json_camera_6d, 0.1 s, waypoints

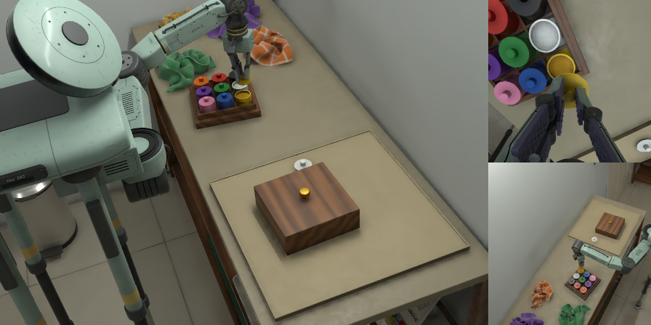R -3 -277 2049, 11 75 65, 96 9 -28, 13. Base. Camera 1290, -12 -75 -65
{"arm": {"position": [-0.003, -0.277, 2.049], "rotation": [0.267, -0.649, 0.712, 0.957, 0.092, -0.275], "gripper": 0.013}, "base": [0.000, 0.000, 0.000]}

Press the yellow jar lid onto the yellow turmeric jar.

{"arm": {"position": [-0.011, -0.270, 2.078], "rotation": [0.266, -0.657, 0.705, 0.957, 0.097, -0.272], "gripper": 0.000}, "base": [0.000, 0.000, 0.000]}
